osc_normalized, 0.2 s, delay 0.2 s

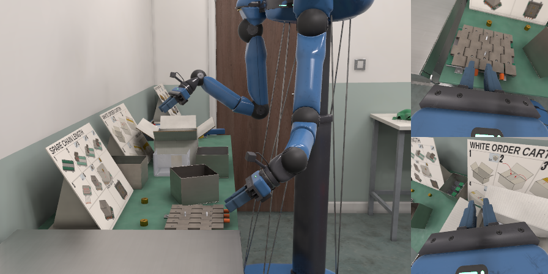R 484 -286 267, 82 8 -57, 10 -99 0, 19. L 559 465 75, 72 -37 -59, -46 -89 0, 25. Base. Camera 1133 1510 512, -42 -89 -19, -90 43 -1

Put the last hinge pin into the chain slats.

[0.000, 0.000, 0.000, 0.000, 0.000, 0.000, 0.59, -0.077, -0.190, 0.203, 0.005, 0.004, 0.100, 0.47, 0.000, 0.000, 0.000]
